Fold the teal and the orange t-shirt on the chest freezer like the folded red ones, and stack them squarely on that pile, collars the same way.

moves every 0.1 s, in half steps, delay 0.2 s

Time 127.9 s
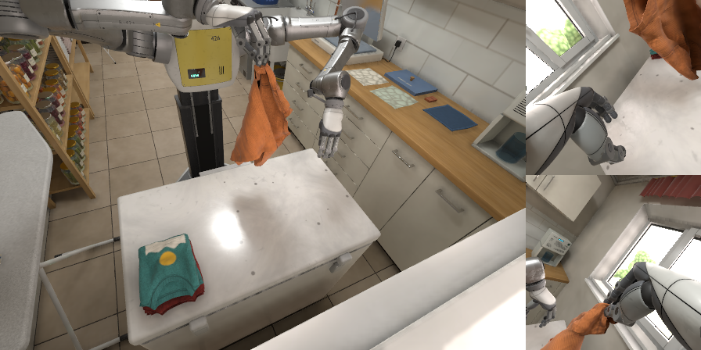C548 R503564409553582480577443471000t517539635i525554636m507554637r489551631e368548400 L565649424499600492506509599052t513484634i525415635m507415636r489415631e592577533

Rt507547473 B496531500
Rt507547473 B497521500
Rt507547473 B499511500
Rt507547473
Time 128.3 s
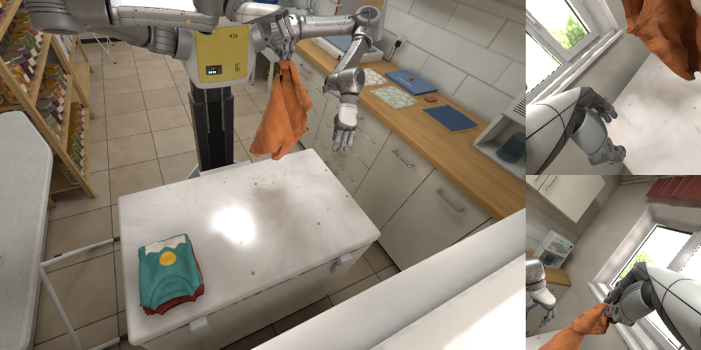C548 R516564417553583480577444471000t517539635i525554636m507554637r489551631e383548410 L578649433499600492507509599052t513484634i525415635m507415636r489415631e608577542

Rt507547473
Rt507547473
Rt507547473
Rt507547473
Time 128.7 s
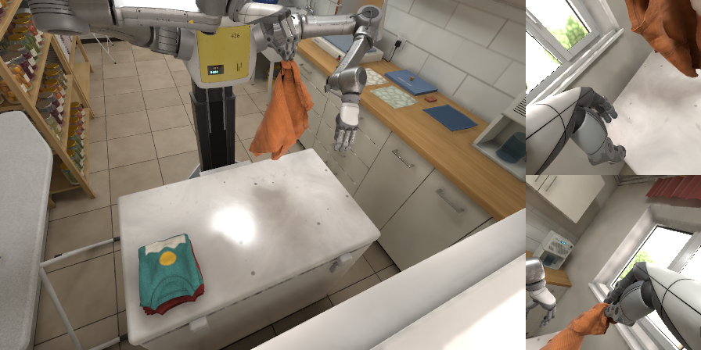C548 R518564417553582480577443471000t517539635i525554636m507554637r489551631e385548412 L580649433500600492507508599052t513484634i525415635m507415636r489415631e610577544

Rt507547473
Rt507547473
Rt507547473
Rt507547473
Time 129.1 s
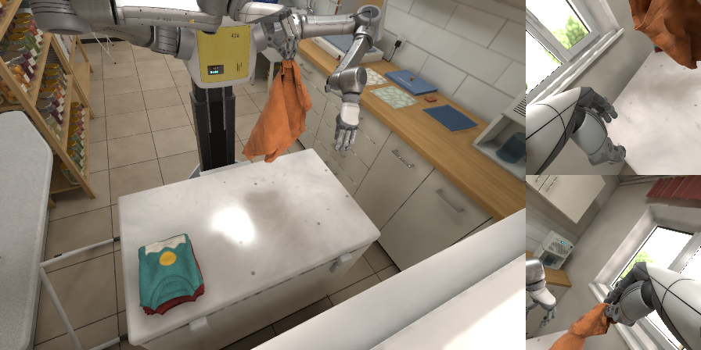C548 R519564418553582480577443471000t517539635i525554636m507554637r489551631e386548412 L580649434499600492506508599052t513484634i525415635m507415636r489415631e610577544

Rt507547473
Rt507547473
Rt507547473 Le503522499
Rt507547473 Le505542503
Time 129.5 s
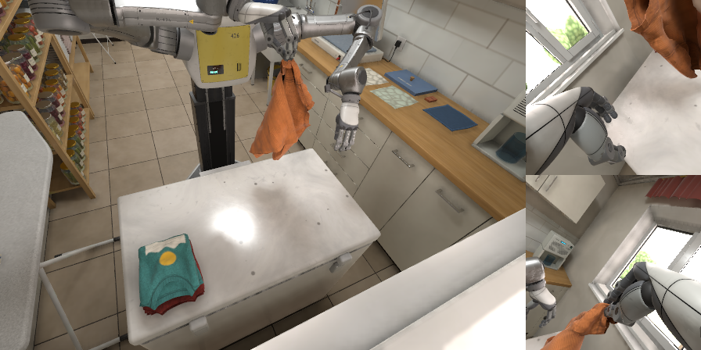C548 R518564418553582480577443471000t517539635i525554636m507554637r489551631e386548412 L580649434499600492507508599052t513484634i525415635m507415636r489415631e610577544

Rt507547473 Le506550505
Rt507547473 Le506556505
Rt507547473 Le503558499
Rt507547473 Le504558502
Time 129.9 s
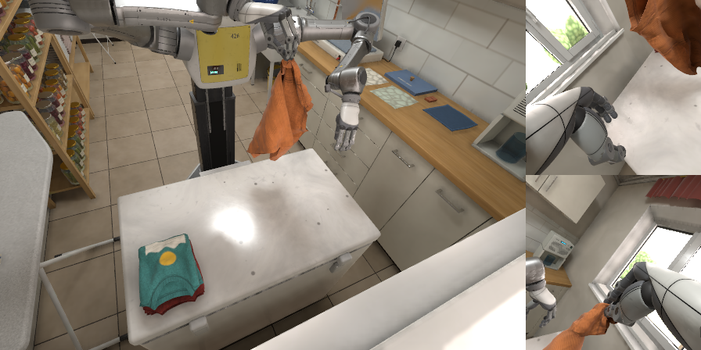C548 R518564418553582480577443471000t517539635i525554636m507554637r489551631e386548412 L580649434499600492507508599053t513484634i525415635m507415636r489415631e611583546

Rt507547473e503504499 Le500566500
Rt507547473 Le498570499
Rt507547473 Le495578497
Rt507547473 Le491582491
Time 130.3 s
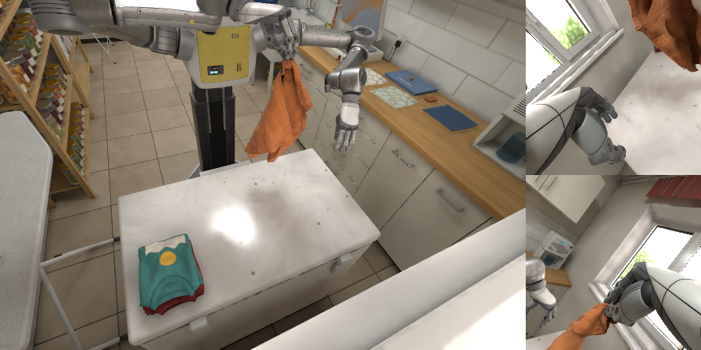C548 R518564418553582480577443471000t517539635i525554636m507554637r489551631e386548412 L580649434499600492507508599052t513484634i525415635m507415636r489415631e612596547

Rt507547473 Le486590488
Rt507547473 Le481592484
Rt507547473 L497498501e485564486
Rt507547473 Le494524490
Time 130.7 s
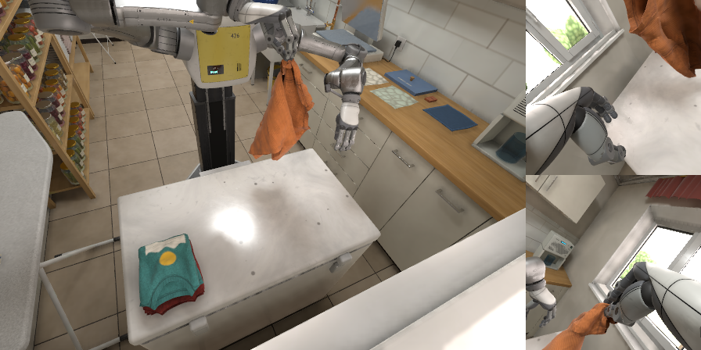C548 R518564418553582480577443471000t517539635i525554636m507554637r489551631e386548412 L580649434499600491507509599052t513484634i525415635m507415636r489415631e610613547

Rt507547473
Rt507547473
Rt507547473
Rt507547473
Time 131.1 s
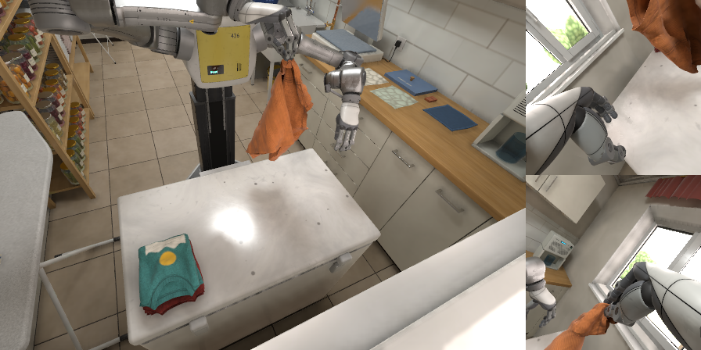C548 R518564418553582480577443471000t517539635i525554636m507554637r489551631e386548412 L580649434499600492507508599052t513484634i525415635m507415636r489415631e608621546

Rt507547473
Rt507547473
Rt507547473
Rt507547473
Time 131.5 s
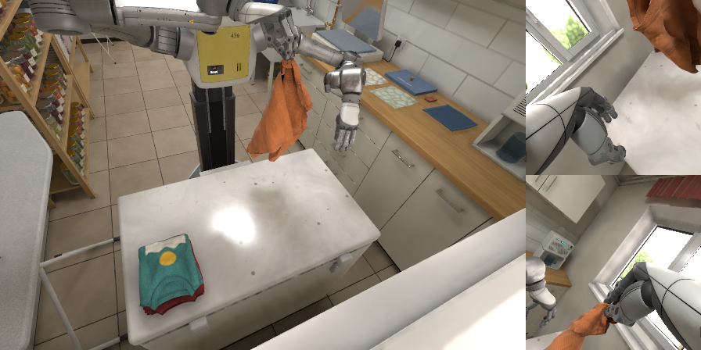C548 R518564418553582480577443471000t517539635i525554636m507554637r489551631e386548412 L580649434499600492507508599052t513484634i525415635m507415636r489415631e608621545

Rt507547473
Rt507547473
Rt507547473
Rt507547473
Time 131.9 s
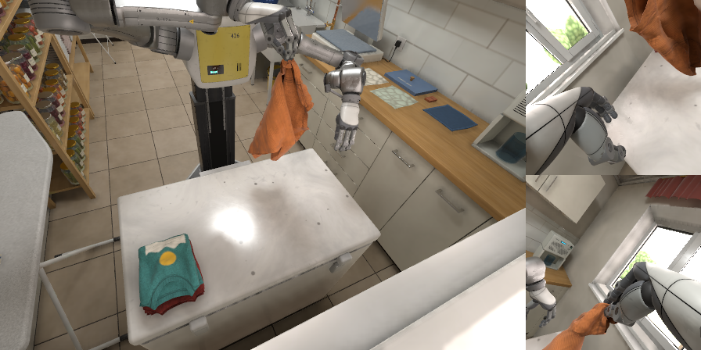C548 R518564418553582480577443471000t517539635i525554636m507554637r489551631e386548412 L580649434499600492507508599052t513484634i525415635m507415636r489415631e608621545

Rt507547473
Rt507547473
R496498498499496502500t507547473 L496494500500498504500
R494498495499490502500t507547473 L492490498500498509500
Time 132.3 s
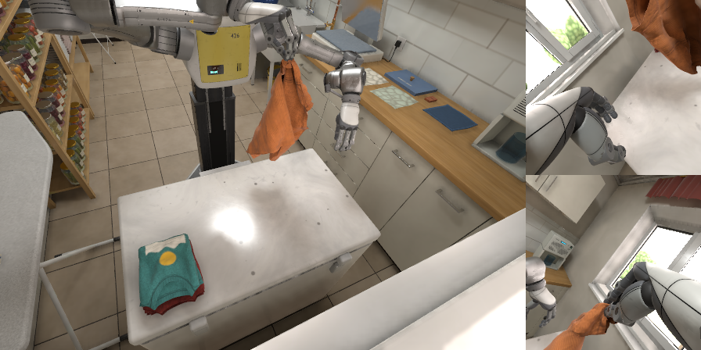C548 R518564418553582480577443471000t517539635i525554636m507554637r489551631e386548412 L580649434499600492507508599052t513484634i525415635m507415636r489415631e608621545

R491498491498486504500t507547473 L489486495500498513500
R489498487499484506500t507547473 L488484492499496515500
R489498486499480506500t507547473 L487482491499496520500
R490498484499478506500t507547473 L486482493500496522500
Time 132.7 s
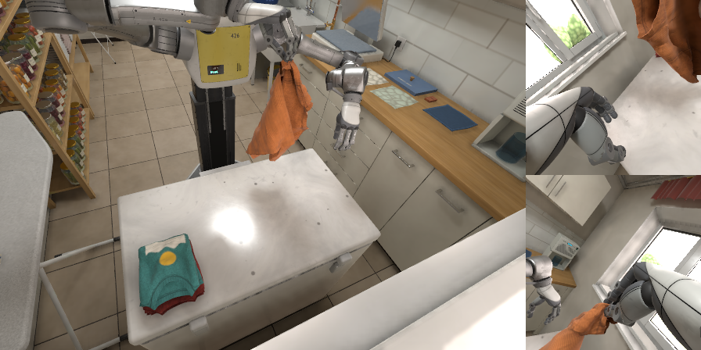C548 R518564416552584483581445478000t517539635i525554636m507554637r489551631e384548412 L579647432492599491504509600052t513484634i525415635m507415636r489415631e608621545

R489496481499478506500t507547473 L486480493500496522500
R489496481499476506500t507547473 L485478490499494524500
R488496480498474508500t507547473 L483476489498494526500
R489496478498474508500t507547473 L483476489498494526500
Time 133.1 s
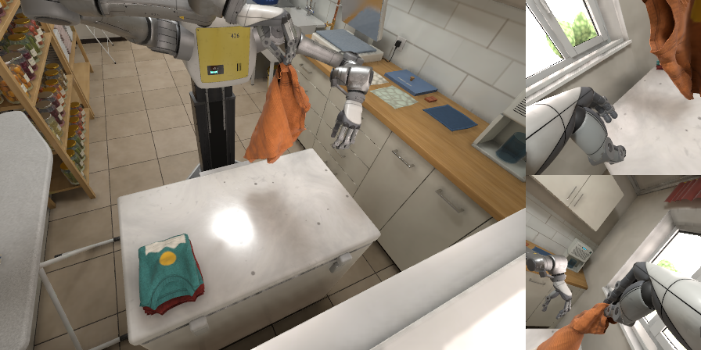C548 R516564412550586491586449493000t517539635i525554636m507554637r489551631e381544415 L575643430476597491499509600052t513484634i525415635m507415636r489415631e608622543

R488498480497472510500t507547473 L482478486500494527500
R488500480497470510500t507547473 L480478485499494529500
R489500478499468511500t507547473e534540468 L482476486499494529500
R489498478499468511500t507547473 L481476488499494529500
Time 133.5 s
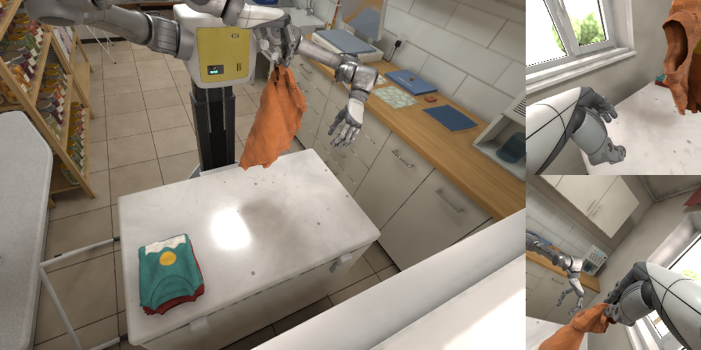C548 R514564408546589500588455511000t517539635i525554636m507554637r489551631e382544415 L571638427457590488493509599052t513484634i525415635m507415636r489415631e607623541

R489496483497470510500t507547473 L480476490499494529500
R489498481497470510500t507547473 L480476490498494530500
R489498481498470508500t507547473 L480478490499494529500
R490498479498472508500t507547473 L481478488499494529500
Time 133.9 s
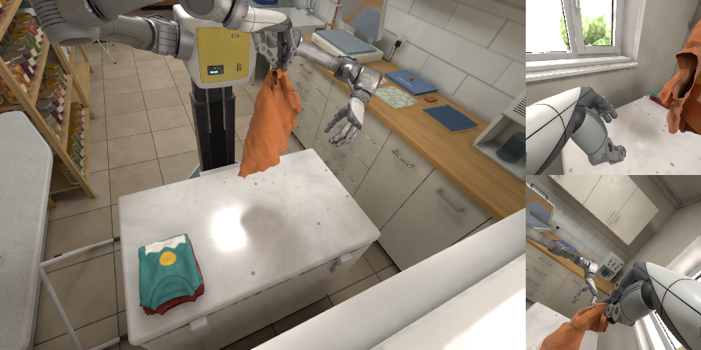C548 R512564403538592508586461533000t517539635i525554636m507554637r489551631e389552409 L567633424439578485486508599052t513484634i525415635m507415636r489415631e606626540

R490498479498472508500t507547473 L481478488500494527500
R489498481500474509500t507547473 L480480490500494527500
R490498484497476510500t507547473 L482480491499494524500
R491498486498476508500t507546473 L484482492498494521500
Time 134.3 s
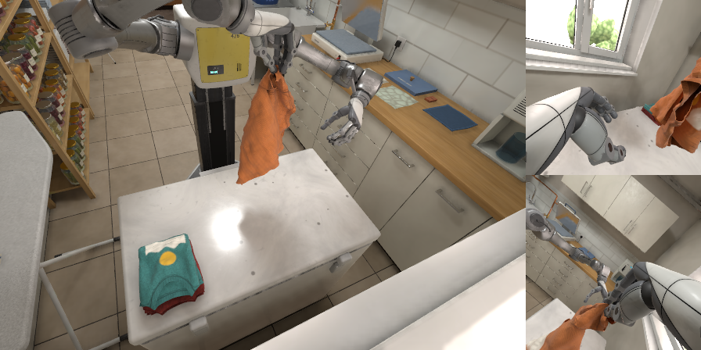C548 R510564398530594515579466551000t517539635i525554636m507554637r489551631e399556405 L562628421424563482480504598052t513484634i525415635m507415636r489415631e604630538

R491498486498480508500t507546473e554494501 L486484493499496520500
R493498487498482508500t507546473e549492505 L486486493500496518500
R494498490497484505500t507546473e546494503 L487486495499496515500
R493498492498486504500t507546473 L488488496500498513500
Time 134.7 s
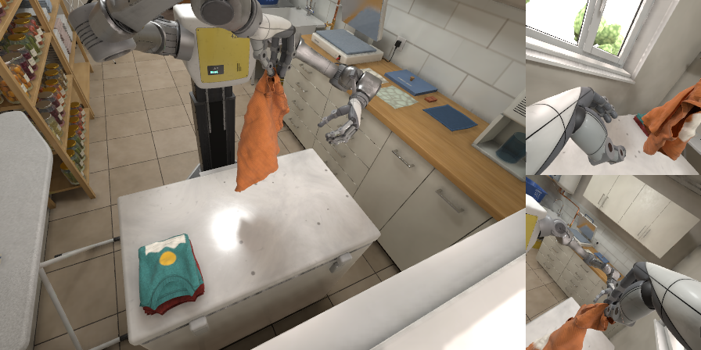C548 R508564395522596518571471564000t517539635i525554636m507554637r489551631e410556405 L559624418416550479476501597052t513484634i525415635m507415636r489415631e603634537

Rt507546474 L492492498500498509500
R495498502499498502500t507546474
Rt507546473
R496498503t507546473
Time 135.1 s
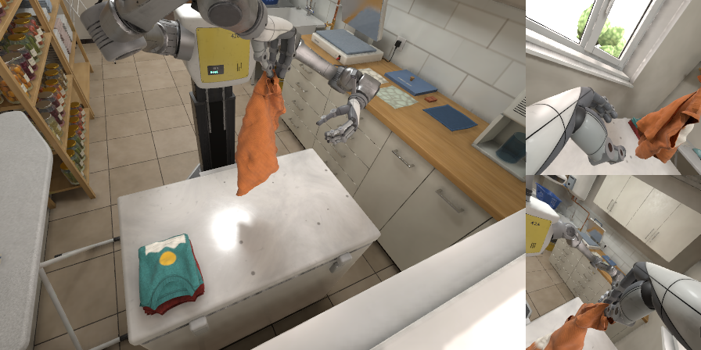C548 R507564393518596519566473570000t517539635i525554636m507554637r489551631e416555405 L558622417412542477474499597052t513484634i525415635m507415636r489415631e601637536

Rt507546473
Rt507546474
R497498501t507546474
R497498501t507546473
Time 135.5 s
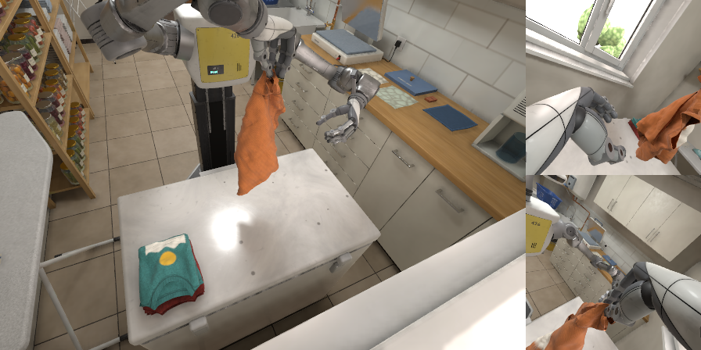C548 R507564393518597519566474570000t517539635i525554636m507554637r489551631e416555405 L558622417413543477474500597052t513484634i525415635m507415636r489415631e601637536

R497498501t507546473
Rt507546473
Rt507546473
Rt507546474
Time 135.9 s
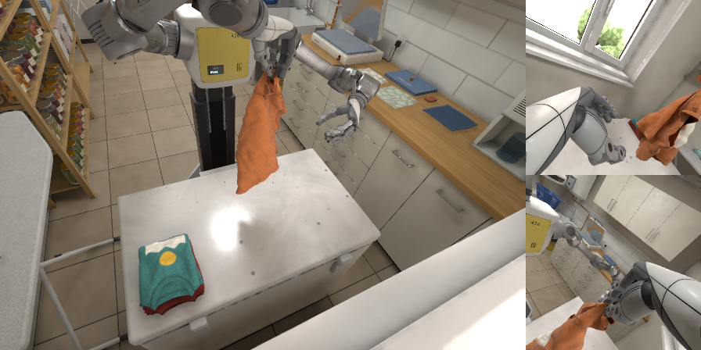C548 R507564393518597519566474570000t517539635i525554636m507554637r489551631e416555405 L558622417413543477474500597052t513484634i525415635m507415636r489415631e601637536

Rt507546474
Rt507546473
Rt507546473
Rt507546473
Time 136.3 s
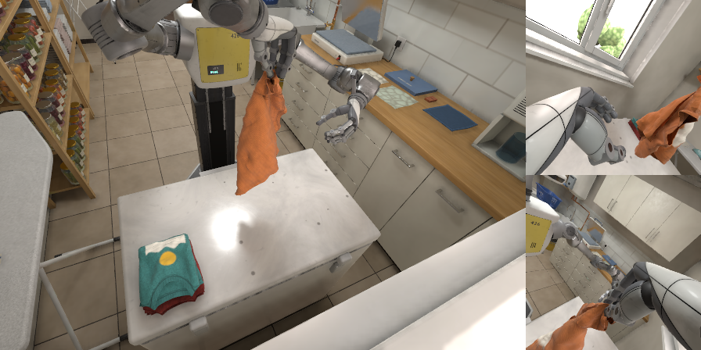C548 R507564393518597519566474570000t517539635i525554636m507554637r489551631e417555405 L558622417413543477474500597052t513484634i525415635m507415636r489415631e601637536

Rt507546473
Rt507546474
Rt507546474
Rt507546473
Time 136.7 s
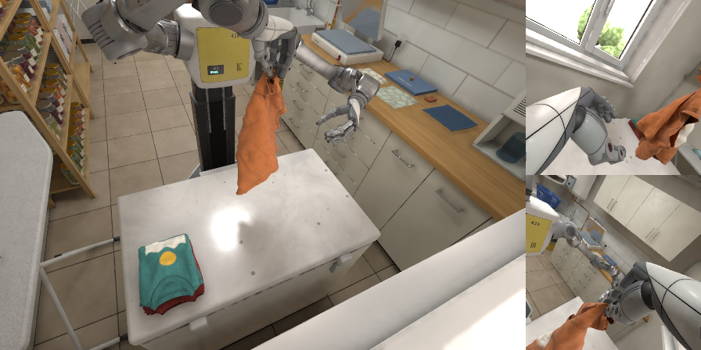C548 R507564393518597519566474570000t517539635i525554636m507554637r489551631e417555405 L558622417413543477474500597052t513484634i525415635m507415636r489415631e601637536

Rt507546473
Rt507546473
Rt507546473
Rt507546474
Rt507546474
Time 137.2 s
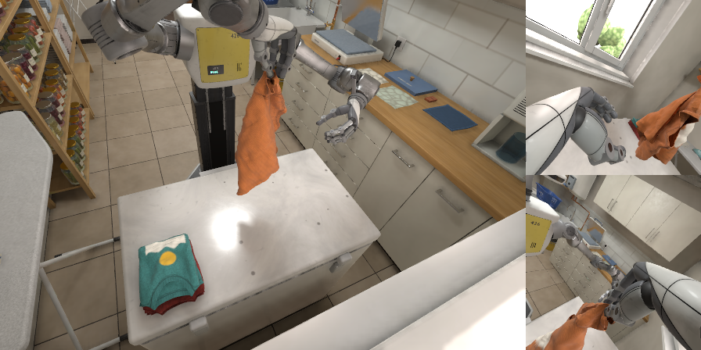C548 R507564393518597519566474570000t517539635i525554636m507554637r489551631e417555405 L558622417413543477474500597052t513484634i525415635m507415636r489415631e601637536

Rt507546473
Rt507546473
Rt507546473
Rt507546473
Rt507546474 L495498502t500501500i500498500m500499499r500498500
Rt507546474 L483504498499500502500t499505500i500495500m500495499r500495500
Rt507546473 L469510495497500505500t499507500i500493500m500493500r500493500
Rt507546473 L455514491496500507500
Rt507546473 L447518489498498508500r500497500
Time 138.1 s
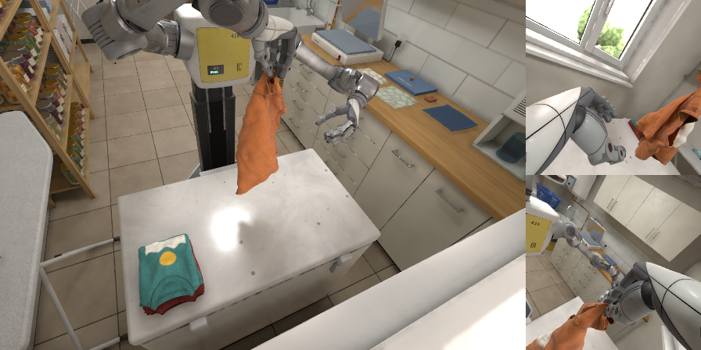C548 R507564393518597519566474570000t517539635i525554636m507554637r489551631e417555405 L557622417412542477474500597054t513484634i525414635m507414635r489414631e601637536

Rt507546473 L439522487498498508500
Rt507546474 L434522489497498510500
Rt507546474 L432524488496498512500e458556476
Rt507546473 L433524486497498510500e455558474
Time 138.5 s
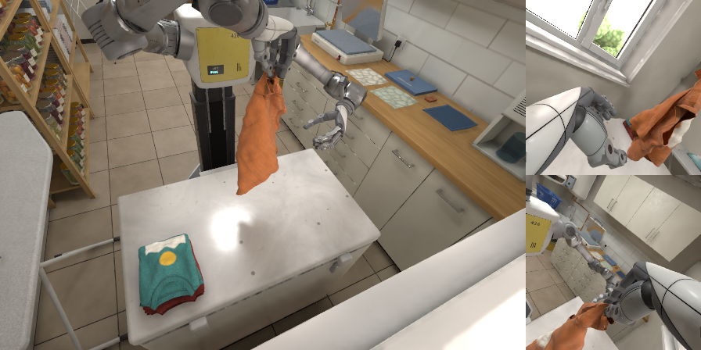C548 R507564393518597519566474570000t517539635i525554636m507554637r489551631e417555405 L547626415410537475474500596066t512490634i525408635m507408635r489407631e597645533

Rt507546473 L438522486495498509500
Rt507546473 L443520489495498509500
Rt507546473 L451518491498498508500
Rt507546474 L461512493499500506500
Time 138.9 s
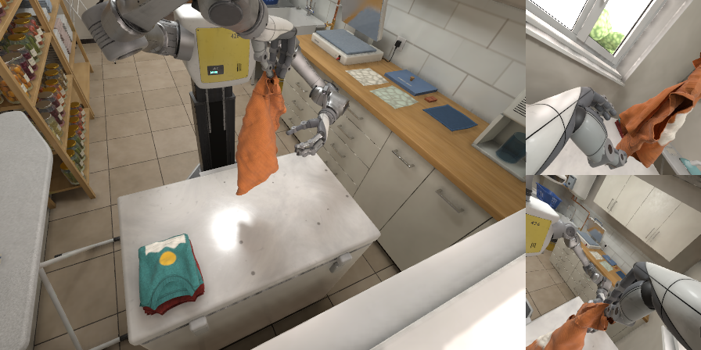C548 R507564393518597519566474570000t517539635i525554636m507554637r489551631e417555405 L532631411408529473472500596066t512491634i525408635m507408635r489407631e588656528

Rt507546474 L477506497498500504500
Rt507546473
Rt507546473
Rt507546473
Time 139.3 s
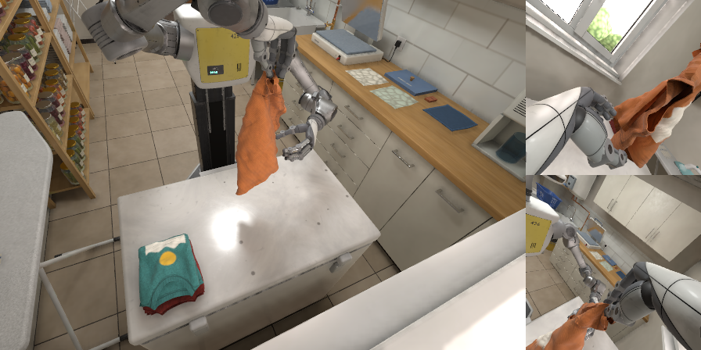C548 R507564393518597519566474570000t517539635i525554636m507554637r489551631e417555405 L524634409407524473472500596066t512491634i525408635m507408635r489407631e581663526

Rt507546473
Rt507546474
Rt507546474
Rt507546473 L499500502
Rt507546473
Rt507546473
Rt507546473
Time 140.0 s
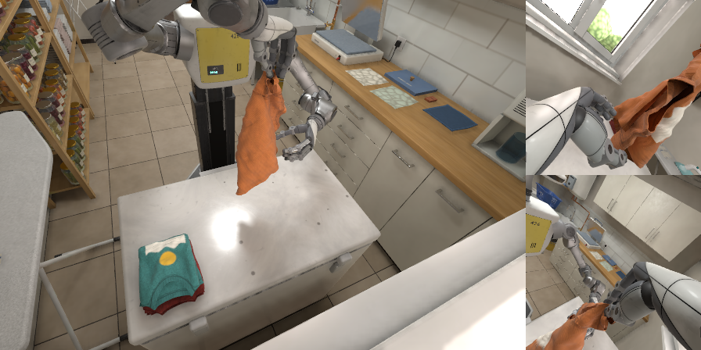C548 R507564393518597519566474570000t517539635i525554636m507554637r489551631e417555405 L524635409407524472472500596066t512491634i525408635m507408635r489407631e581663526

Rt507546474
Rt507546474 L497504501499500502500t500502500i500497500m500498500r500497500
Rt507546473 L494516499499500506500
Rt507546473 L487526498497500510500r500498500
Rt507546473 L480532494495498513500
Rt507546473 L475532492496498516500
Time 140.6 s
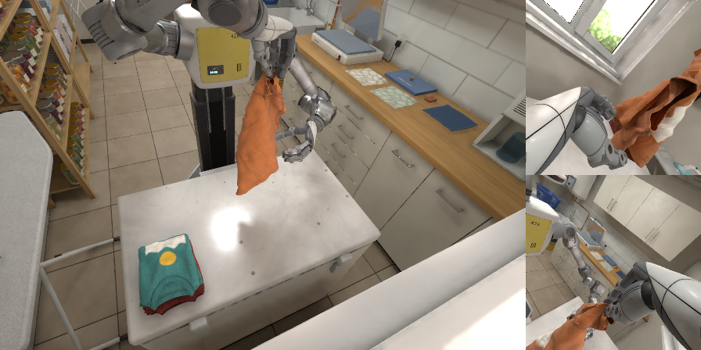C548 R507564393518597519566474570000t517539635i525554636m507554637r489551631e417555405 L523636409406522472472500596069t512492634i525406635m507406635r488405631e580664527

Rt507546474 L469526491497500514500
Rt507546474 L463516490496500512500
Rt507546473 L459508488496500507500
Rt507546473 L457504487500500504500
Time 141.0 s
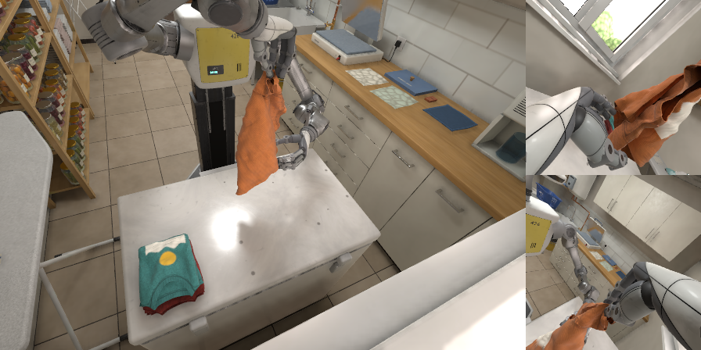C548 R507564393518597519566474570000t517539635i525554636m507554637r489551631e417555405 L518643407405511471471500596070t512492634i525405635m507406635r488405631e572671528

Rt507546473 L461500489501500503500
Rt507546473 L472498493499500502500
Rt507546474 L486498497
Rt507546474
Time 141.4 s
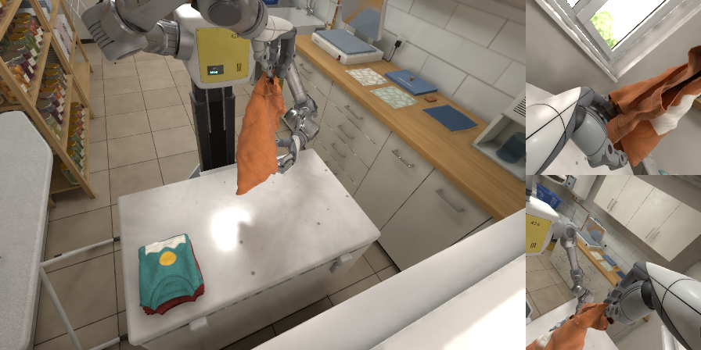C548 R507564393518597519566474570000t517539635i525554636m507554637r489551631e417555405 L510644404404506472471499596070t512492634i525405635m507406635r488405631e565675524

Rt507546473
Rt507546473
Rt507546473
Rt507546473
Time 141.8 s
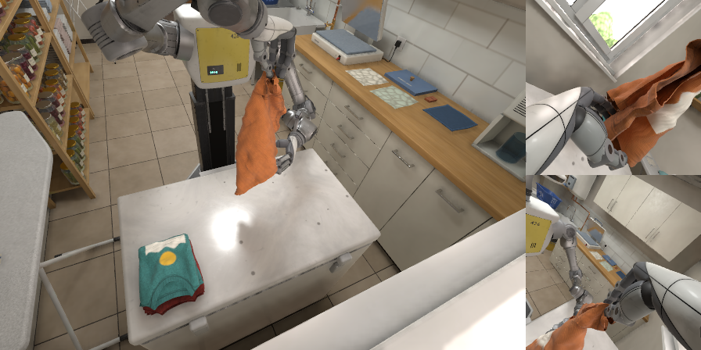C548 R507564393518597519566474570000t517539635i525554636m507554637r489551631e417555405 L508644403404506471471500596070t512492634i525405635m507406635r488405631e563676523

Rt507546474
Rt507546474 Lt500499500i500502500
Rt507546473 L498500504t501495500i500505500m500504500r500504500
Rt507546473 L497502505t501494500i500506500m500505500r500505500
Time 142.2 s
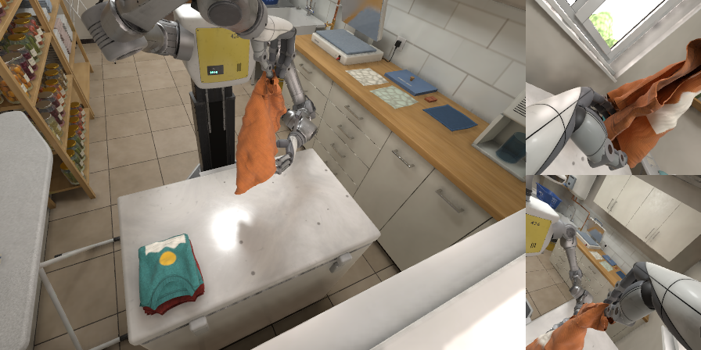C548 R507564393518597519566474570000t517539635i525554636m507554637r489551631e417555405 L508644403404506471471500596070t512492634i525405635m507406635r488405631e563676523

Rt507546473 L496502507i500506500m500505500r500505500
Rt507546474 L495500506t501495500i500505500m500505500r500505500
Rt507546474 L495500504i500505500m500505500r500505500
Rt507546473 L497500505t501496500i500505500m500505500r500505500
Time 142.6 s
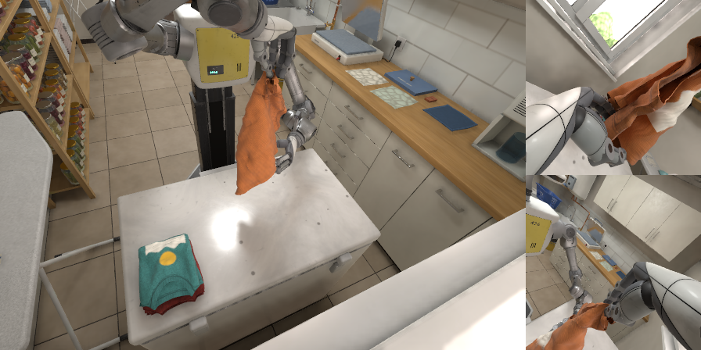C548 R507564393518597519566474570000t517539635i525554636m507554637r489551631e417555405 L508645404404506471471500596059t512487634i525412635m507411635r489410631e563676524

Rt507546473 L498500504t501496500i500505500m500505500r500505500
Rt507546473 Li500505500m500505500r500505500
Rt507546474 Lt501497500i500504500m500505500r500505500
Rt507546474 Lt500497500i500504500m500505500r500505500
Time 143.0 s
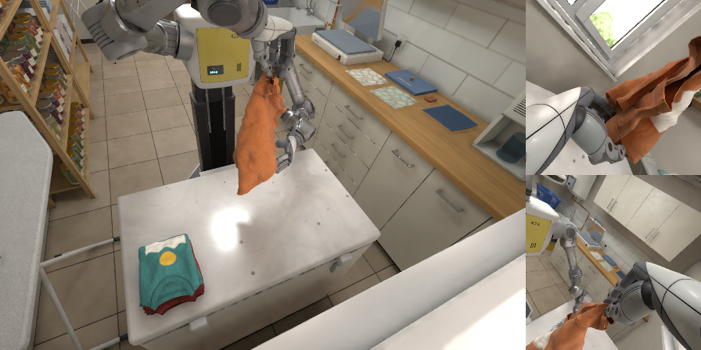C548 R507564393518597519566474570000t517539635i525554636m507554637r489551631e417555405 L507645404404506471471500596049t513482634i525417635m507416635r489415631e562676524

Rt507546473 Lt501497501i500504501m500505500r500505500
Rt507546473 Lt501496501i500504501m500505500r500505500
Rt507546473 Lt501496500i500505500m500505500r500505500
Rt507546474 Lt501495500i500507500m500505500r500505500
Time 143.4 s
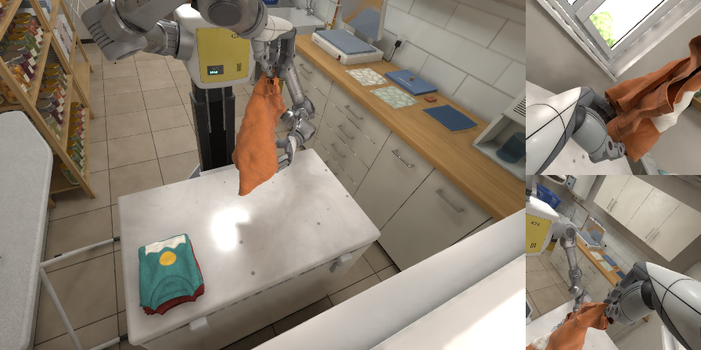C548 R507564393518597519566474570000t517539635i525554636m507554637r489551631e417555405 L507645404404506471471500596039t514478634i525423636m507424635r489422631e562676524

Rt507546474 Lt501495500i500507500m500505500r500505500
Rt507546473 Lt501495500i500506500m500505500r500505500
Rt507546473 Lt501495500i500507500m500505500r500505500
Rt507546473 Lt501495500i500507500m500506500r500505500
